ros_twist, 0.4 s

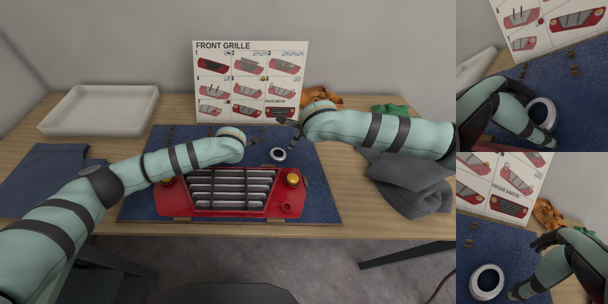R 573 -219 97, 12 16 -98, 82 -58 0, 73, tips 13 -4 104, 18 82 106, 3 82 105. L 566 9 30, 11 -18 -98, -83 -55 0, 70, tips 12 3 105, 18 -80 105, 3 -79 105. Base. Head 0 41. Camera 167 -1 539, 62 0 -78, 0 -100 0

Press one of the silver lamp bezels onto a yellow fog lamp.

right_twist: {linear: {x: 0.000, y: 0.000, z: 0.000}, angular: {x: 0.00, y: 0.00, z: 0.00}}
right_gripper: {position: 0.073}
right_thumb: {thumb_x: 0.000, thumb_y: 0.000, thumb_z: 0.000}
right_index: {index_x: 0.000, index_y: 0.000, index_z: 0.000}
right_middle: {middle_x: 0.000, middle_y: 0.000, middle_z: 0.000}
left_twist: {linear: {x: 0.001, y: 0.000, z: -0.009}, angular: {x: 0.00, y: 0.00, z: 0.00}}
left_gripper: {position: 0.055}
left_thumb: {thumb_x: 0.000, thumb_y: -0.015, thumb_z: 0.001}
left_index: {index_x: 0.000, index_y: 0.017, index_z: 0.001}
left_middle: {middle_x: 0.000, middle_y: 0.011, middle_z: 0.000}
cmd_vel: {linear: {x: 0.000, y: 0.000}, angular: {z: 0.000}}
head: {pan: 0.00, tilt: 0.00}
